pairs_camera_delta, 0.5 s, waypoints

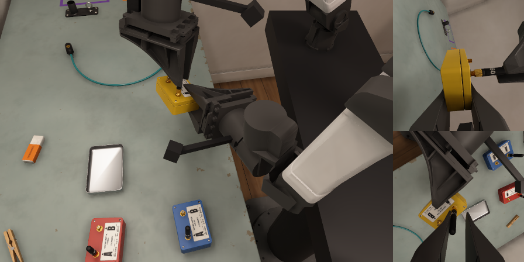R -23 -89 494, -13 72 68, -39 59 -71, 22. L -16 -67 559, -45 -67 59, 14 -71 -69, 27. Camera 559, 1 -56 -83

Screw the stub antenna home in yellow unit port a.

R: position x=+6 y=-3 z=+6 rotation rx=+9.6 ry=-45.2 rz=-42.7 grip=-1 | L: position x=+0 y=+0 z=+0 grip=-10
